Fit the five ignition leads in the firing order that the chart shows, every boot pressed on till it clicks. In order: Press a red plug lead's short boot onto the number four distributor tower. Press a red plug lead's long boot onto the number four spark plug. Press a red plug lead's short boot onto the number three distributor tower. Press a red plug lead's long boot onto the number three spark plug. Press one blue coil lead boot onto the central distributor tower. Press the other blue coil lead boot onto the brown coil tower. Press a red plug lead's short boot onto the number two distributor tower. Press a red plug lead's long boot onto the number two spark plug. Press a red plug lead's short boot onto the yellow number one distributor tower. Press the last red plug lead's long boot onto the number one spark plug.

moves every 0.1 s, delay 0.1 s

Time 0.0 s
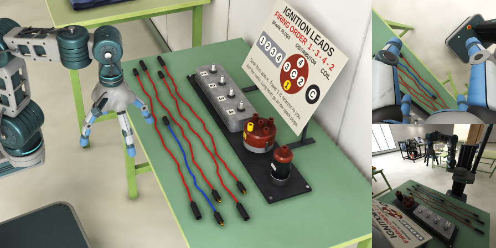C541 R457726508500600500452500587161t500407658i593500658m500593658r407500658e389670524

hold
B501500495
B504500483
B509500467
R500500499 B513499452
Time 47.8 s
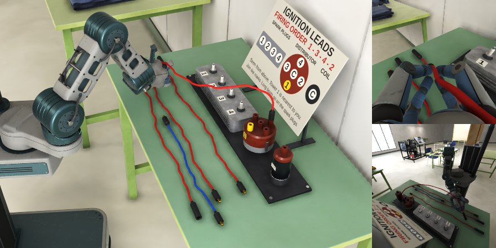C541 R479779653528545585557563448016t500482658i517500657m500517657r483500657e443686569

R482497495475501508500t500501500
R478496494473501509500
R475491494473501509500i500500499
R475486494474501509500
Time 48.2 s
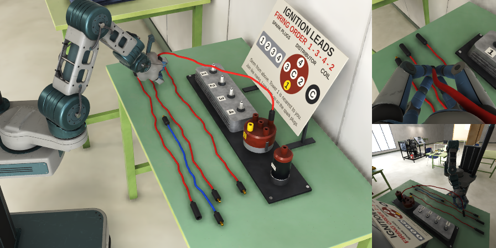C541 R472779650522571567551550431015t500483658i517500658m500517657r483500657e433677568

R478479494474500509500
R483473495474500508500
R490472497475500508500
R495474498479500507500i499500500
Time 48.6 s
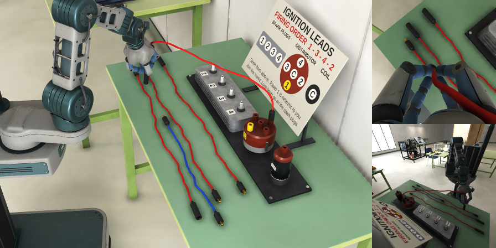C541 R462771647512592536547527416015t500483658i517500657m500517657r483500657e425673570

R498479498487500505500
R499485498
R500492499498500500500
R500497500t500500499
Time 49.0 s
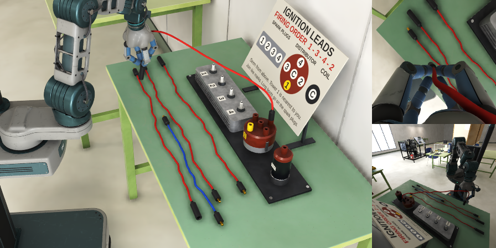C541 R461762645505598517545513412015t500483658i517500657m500517657r483500657e425673575

Ri499500500
hold
hold
Rt500501500
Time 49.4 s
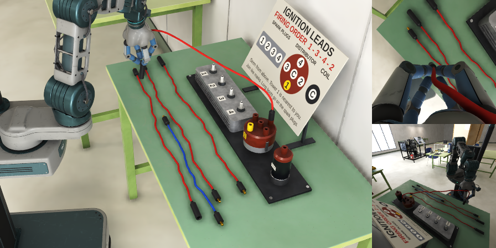C541 R461761645505598517545513412015t500483657i517500657m500517657r483500657e425673575

hold
hold
R503502504501501499500t500501500
R507505510503501498500
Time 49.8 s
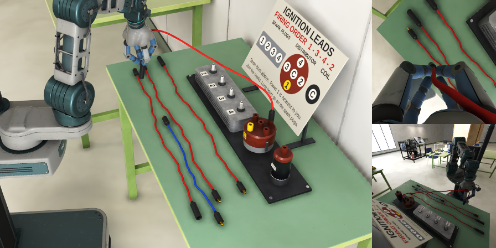C541 R461762645505598517545512412015t500483657i517500657m500517657r483500657e425673575

R514508519506501498500i500500501
R519511525509502497500
R522513528510502496500
R522513529510502495500t500501500
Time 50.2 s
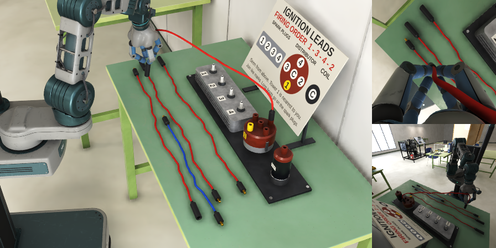C541 R466765653508597524544518412015t500483657i517500658m500517657r483500657e428674579

R521515528511503495500i501500499
R520518525512503495500
R517522518512501495500
R514526509512500495500
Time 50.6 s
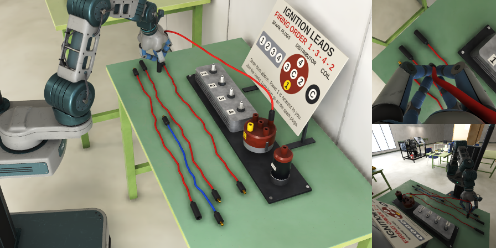C541 R475772666515591538542529414015t500483658i517500658m500517657r483500657e433678586

R510526496511496495500
R507525484509491496500t500499500
R506523474507486498500i499500500e520511479
R505521469506484499500e522513474
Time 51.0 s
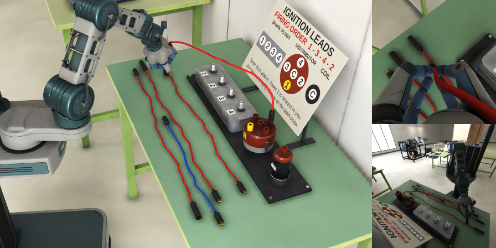C541 R480782666517583552549539422014t500484657i518500657m500517657r483500657e438682585

R504518468506484499500
R503516471505485499500t500498500i502500500m500503500r498500500
R503512478503489500500
R502507485502493501500t500494500i506500500m500506500r494500500
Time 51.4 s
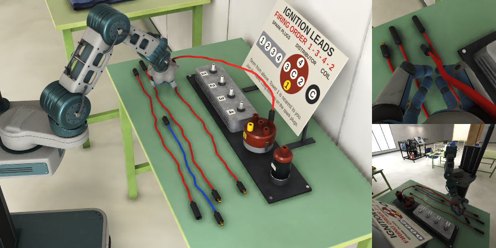C541 R482790653506579561566543438016t500482658i517500657m500517657r483500657e447687575

R502503489t500494500i506500500m500506500r494500500
R501501490t500495500i506500500r494500500
R501500492t500493500i508500500m500507500r492500500
R501500495r494500500
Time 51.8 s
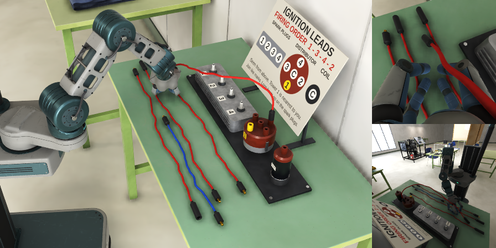C541 R482792648502578563569545443029t500476657i523500657m500524657r477500657e451689571

R501500496t500495500i506500500m500506500r494500500
R500500496t500497500
R500499497r498500500
hold
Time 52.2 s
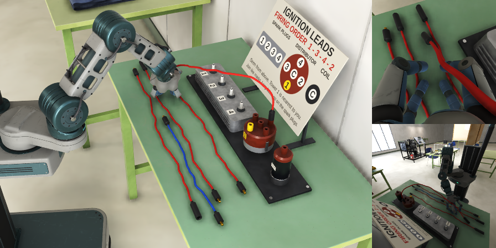C541 R483792646502578563569545443042t500470658i530500657m500530657r470500657e451689570

hold
hold
hold
hold
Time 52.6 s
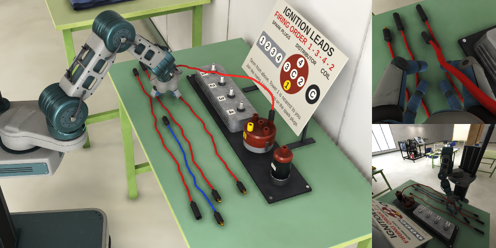C541 R483792646501578563569545443043t500469658i531500657m500531657r469500657e451689570

R494497497494501500500
R486494494487502500500
R477490491479503501500
R471487489473503502500
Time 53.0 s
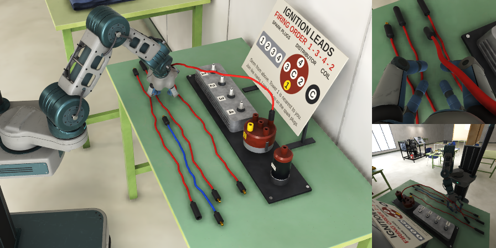C541 R479791643502585553568537437043t500469658i531500657m500531657r469500657e447686571

R469484489471502502500
R469483492473500502500
R471481501477493501500
R474479510481485500500
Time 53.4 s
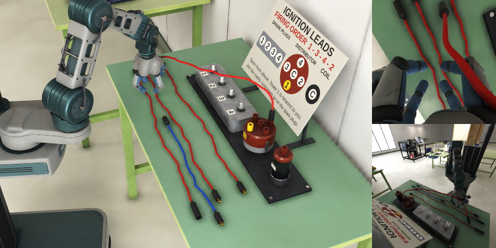C541 R466785638501598517567512427043t500469658i531500657m500531657r469500657e434678577

R480481513487484500500
R486486512492487500500
R493493507496492500500
R497498503498497500500
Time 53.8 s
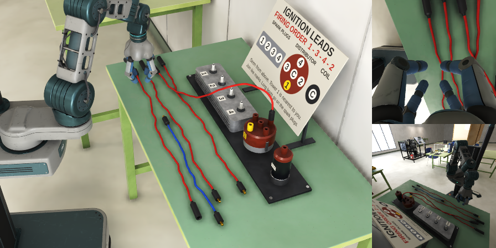C541 R459777642500600501581501441043t500469658i531500657m500531657r469500657e430678585

hold
hold
hold
hold
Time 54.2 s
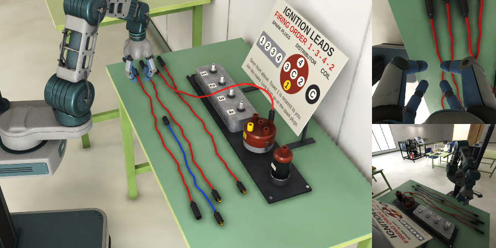C541 R458777643500600500581500442043t500469658i531500657m500531657r469500657e429678586

hold
hold
hold
hold
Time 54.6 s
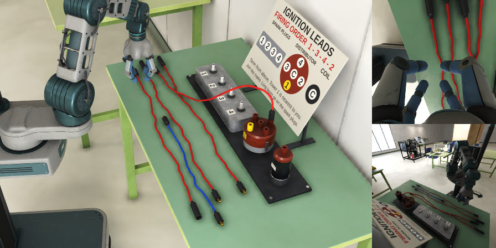C541 R458777643500600500581500442043t500469658i531500657m500531657r469500657e429678586

hold
hold
R504490508500496500500
R508481518500492500500
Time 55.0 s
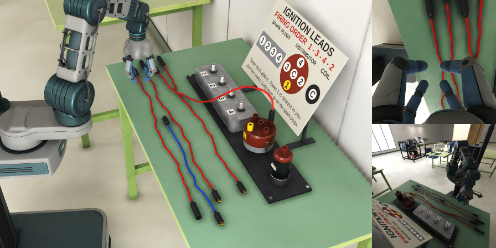C541 R458777643500600500582500442043t500469658i531500657m500531657r469500657e429678586

R513483533500490500500
R518491545500489500500
R522502554500489500500
R523513556500489499500
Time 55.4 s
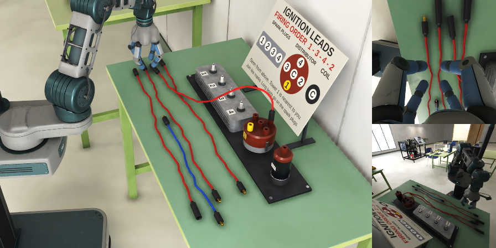C541 R465771659499600500590501455043t500469658i531500657m500531657r469500657e432681596

R520524548500490499500
R514531536501491499500
R508530521501494499500
R504524509
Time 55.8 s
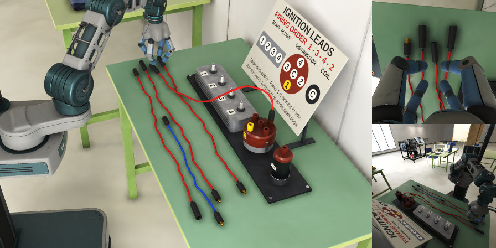C541 R472781677499600499595501468043t500469658i531500657m500531657r469500657e438695615

R502514503
hold
hold
hold
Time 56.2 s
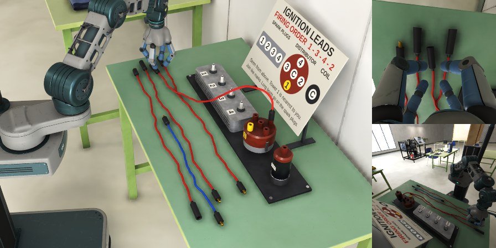C541 R473786679500600500595500469043t500469658i531500657m500531657r469500657e439699619

R499510495500495500500t500501500i499500500r501500500e503505496
R499520492500491500500t500504498i494500498m500495498r506500498e504507494
R500522493t500501500i499500500m500499500r501500500e504507499
R500519498501498500500
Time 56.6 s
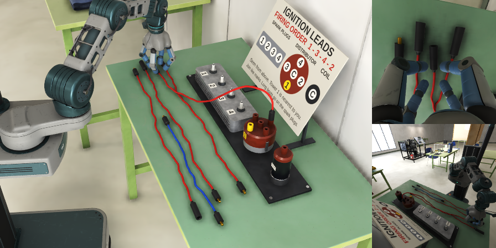C541 R473792676500600500597500477039t500471657i528500657m500529657r472500657e440701617

R500515500
R500510499
hold
R499501500
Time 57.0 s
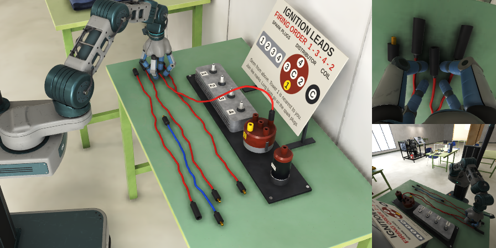C541 R473797676500600501597500477041t500470657i530500657m500530657r471500657e441703618

R500501500t500505500i496500500m500496500r505500500
hold
Rt500505500i495500500m500496500
Rt500505500i495500500m500496500r505500500
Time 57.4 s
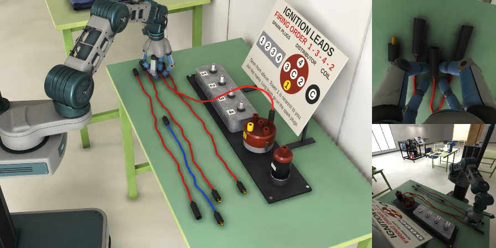C541 R472797676500600501597500478034t500474657i527500657m500527657r474500657e441703618

Rt500505500i498500500m500496500r504500500
Rt500499500i501500500m500496500r505500500
Rm500496500r505500500
Rm500496500r505500500
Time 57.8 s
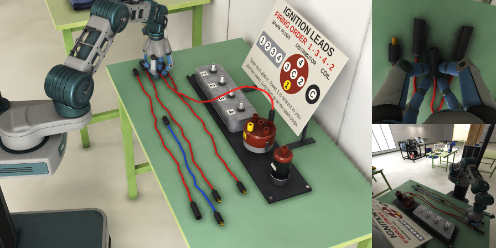C541 R472797676500600501597500478028t500476658i526500658m500522657r479500657e441703618

Rm500496500r505500500
Rm500496500r505500500
Rm500495500r505500500
Rm500495500r505500500
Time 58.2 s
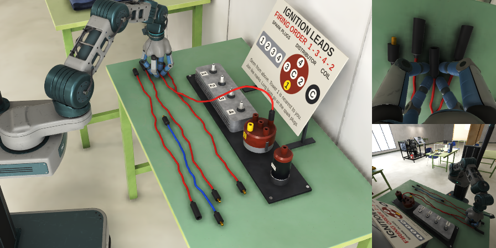C541 R472797676500600501597500477025t500475657i527500658m500518657r485500657e441703618

Rm500495500r505500500
Rm500494500r506500500
Rm500493499r507500499
Rm500491499r504500499
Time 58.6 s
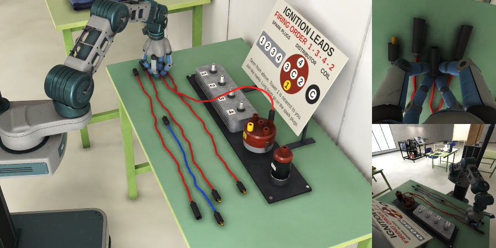C541 R473797676500600501597500477024t500474658i527500658m500517659r486500659e441703618

Rt500506498i491500497m500488494r511500494
Rt500515494i478500490m500475485r525500485
Rt500522488i467500481m500464474r536500474
Rt500522488i466500479m500463473r537500472
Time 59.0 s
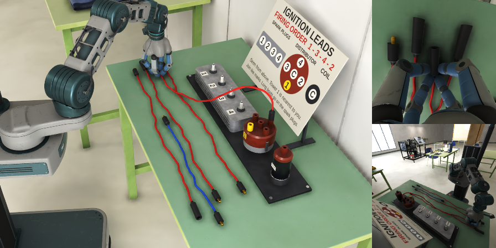C541 R473797676500600501597500477017t500478656i523500657m500514659r489500658e441703618

hold
Ri468500480r536500473
hold
hold
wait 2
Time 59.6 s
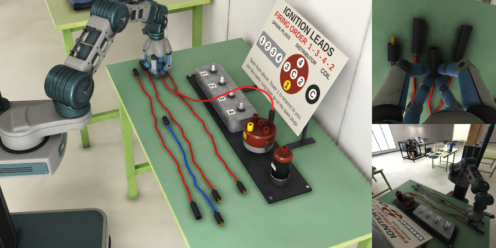C541 R473797676500600501597500477015t500479656i522500656m500514658r489500658e441703618

hold
hold
hold
hold
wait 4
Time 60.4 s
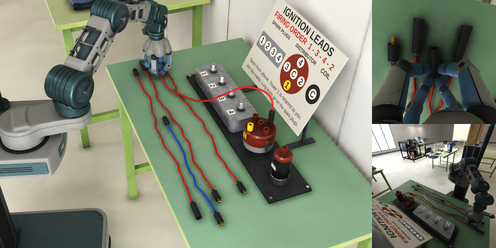C541 R473797676500600501597500477015t500480656i522500656m500514658r489500658e441703618

hold
hold
hold
hold
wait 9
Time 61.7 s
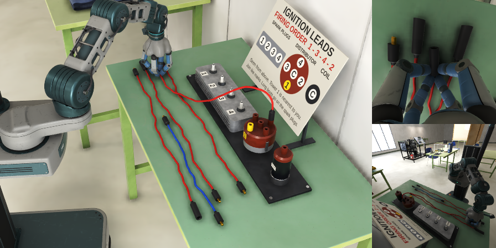C541 R473797676500600501597500477015t500480656i522500656m500514658r490500658e441703618

hold
hold
hold
hold
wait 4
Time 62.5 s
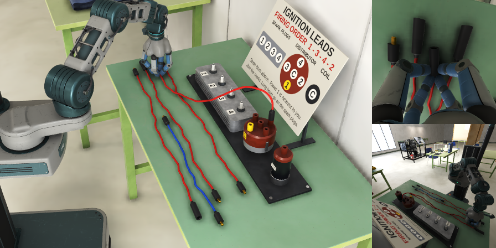C541 R473797676500600501597500477015t500480655i522500656m500514658r490500658e441703618

hold
hold
hold
hold
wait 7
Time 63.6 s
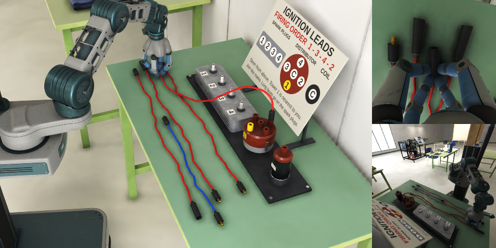C541 R473797676500600501597500477015t500480655i522500656m500514658r490500658e441703618

hold
hold
hold
hold
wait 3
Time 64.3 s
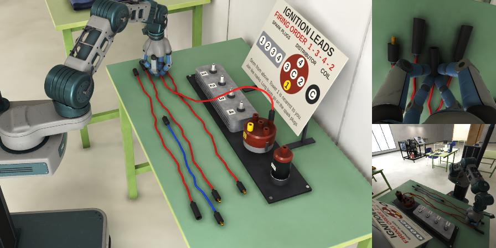C541 R473797676500600501597500477015t500480655i522500656m500514658r490500658e441703618

hold
hold
hold
hold
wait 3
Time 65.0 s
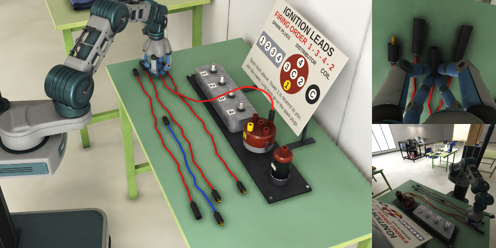C541 R472797676500600501597500478015t500480655i522500656m500514658r490500658e441703618

hold
hold
hold
hold
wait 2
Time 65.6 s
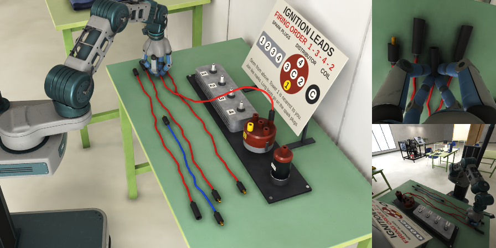C541 R473797676500600501597500478015t500480655i522500656m500514658r490500658e441703618

hold
hold
hold
hold
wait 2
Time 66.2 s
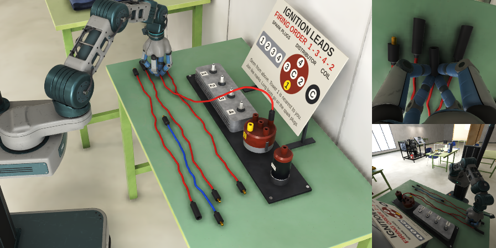C541 R472797676500600501597500478015t500480655i522500656m500514658r490500658e441703618

hold
hold
hold
hold
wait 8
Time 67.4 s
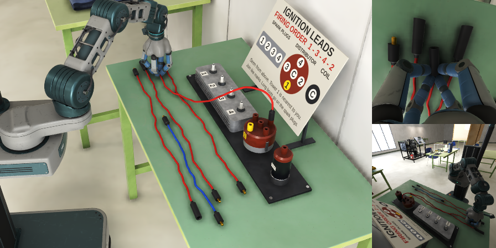C541 R472797676500600501597500478015t500480655i522500656m500514658r491500658e441703618

hold
hold
hold
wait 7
R500488499500500499500
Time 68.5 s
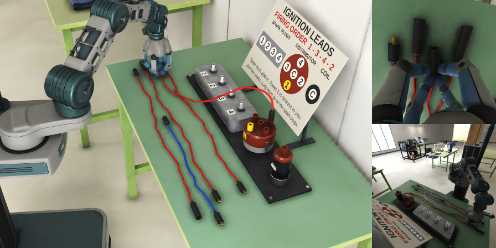C541 R472797676500600501597500478015t500480655i523500656m500514658r491500658e441703618

R502473498501500497500
R504458495503500491500
R507451492504498485500
R510449489504492480500
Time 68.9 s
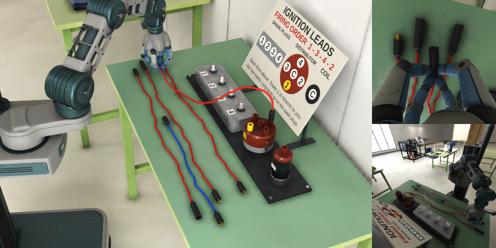C541 R474787675507600503597494477016t500480655i523500656m500515659r491500658e437696614

R513453486503485479500
R513465487500478482500
R511476490496473485500
R509483493493471487500
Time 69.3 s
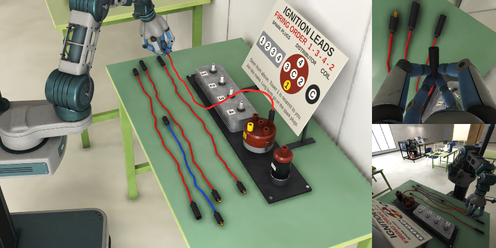C541 R479768671532594513595468497016t500480655i523500656m500515659r491500658e429684602

R508486493492471488500
R508488493491472489500
R508488493490472488500
R508489493490472488500
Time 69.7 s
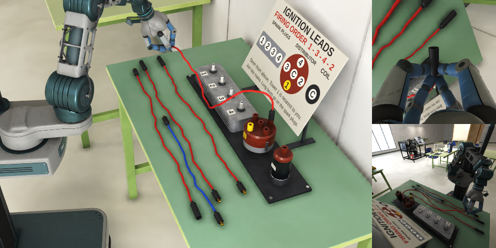C541 R483761668542589519579454540016t500480655i523500656m500515659r492500657e426680595

R508489492490473488500
R510488491490473487500
R512487489490474485500
R517484485492476482500
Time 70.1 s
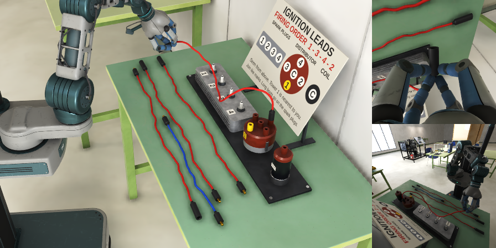C541 R487756665549583525546451574017t500480655i523500656m500516659r492500657e425678589

R523481481495479479500
R533479472502488476500
R542479465510496475500
R547484460513499474500
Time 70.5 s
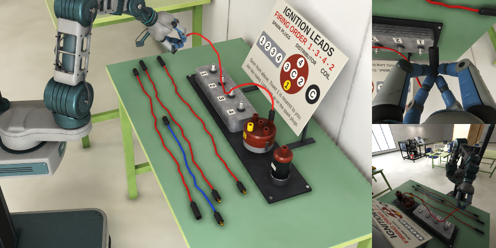C541 R498748657564567537507447585017t500480655i523500656m500516659r492500657e424675577

R548490458514500474500
R547497457515500474500
R546503456515500475500e529522497
R545509454513499478500e538529498
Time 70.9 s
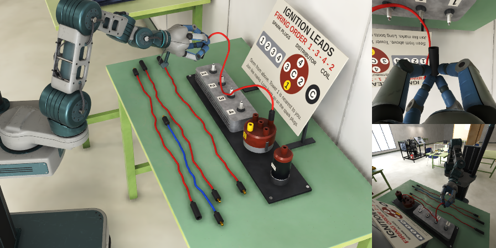C541 R519742640583530548483433572017t500480655i523500656m500516659r492500657e429676569

R543513453511499482500e542530491
R541517451506500490500e537526476
R537520449
R529521453501500499500
